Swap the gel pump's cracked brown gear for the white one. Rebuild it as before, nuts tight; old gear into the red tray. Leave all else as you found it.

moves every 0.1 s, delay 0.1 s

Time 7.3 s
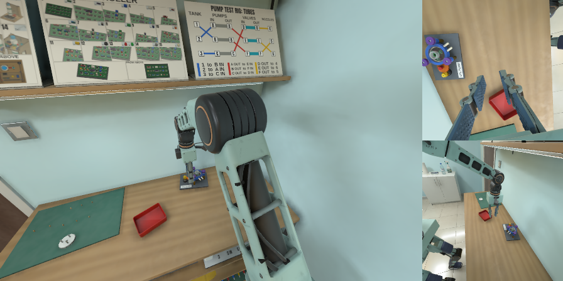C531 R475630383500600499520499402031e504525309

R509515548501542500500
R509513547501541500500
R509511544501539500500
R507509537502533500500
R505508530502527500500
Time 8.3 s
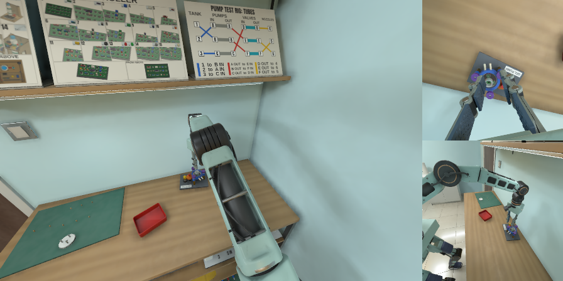C531 R481638414500600500433500426031e498550329

R500500500
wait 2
R497505501500503500500
R493511502500506500500
R489517503500510500500
R487521503500513500500
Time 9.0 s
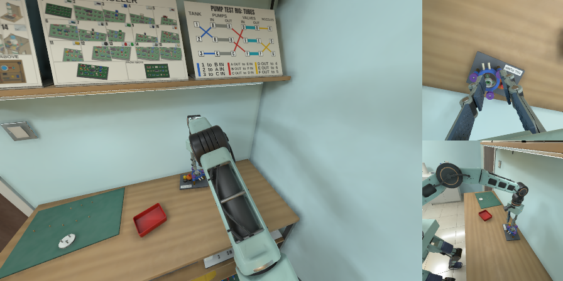C531 R478643414500600500427500432031e497553331

R486524504500514500500
R486524504501513500500
R489523503501510500500
R493521501500506500500
R498517501
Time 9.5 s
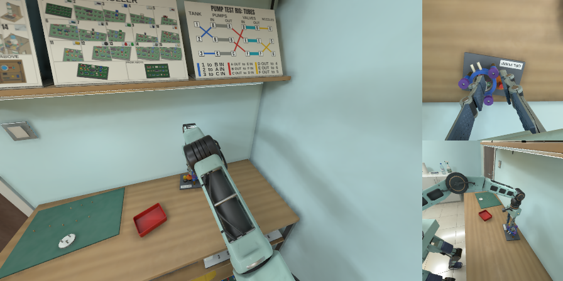C531 R472655416500600500414500448031e493563334

R500511501
R500505500
R500502500
R500501500
hold
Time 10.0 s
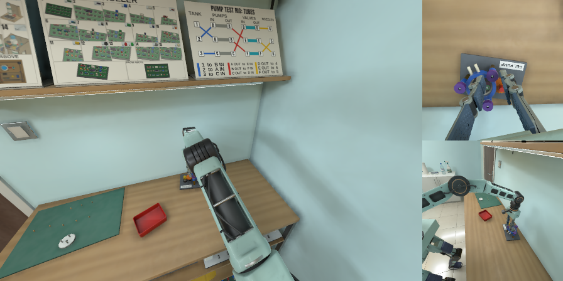C531 R472658416500600500414500449031e492564334

hold
hold
R500506500
R500511500
R500512500
R501508501
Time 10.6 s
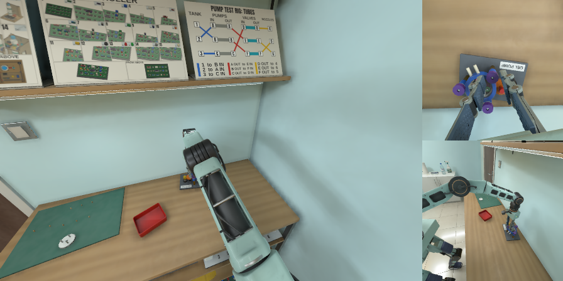C531 R472662416500600500414500448031e492566335

R501504500
R500501500
hold
R500500500500500500468
hold
